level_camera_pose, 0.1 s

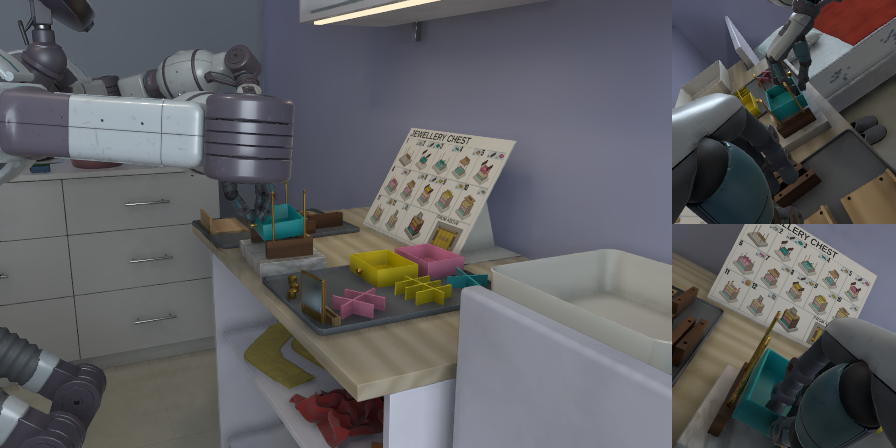R -178 279 1275, 20 97 15, 92 -23 31, 0, tips 21 49 153, 34 67 155, 9 68 154. L -234 167 1610, 2 100 -5, -37 5 93, 23, tips 22 -36 153, 34 -79 154, 9 -80 154. Base. Camera 388, 0 23 97, 100 0 0
R456570569520597515592477531000t500500500i500500500m500500500 L442542653502600495463505593023t500500500i500500500m500500500 B500500500

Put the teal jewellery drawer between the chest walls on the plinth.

R456571569520597514592477531000t503522491i497488496m499490495 Lm500501500
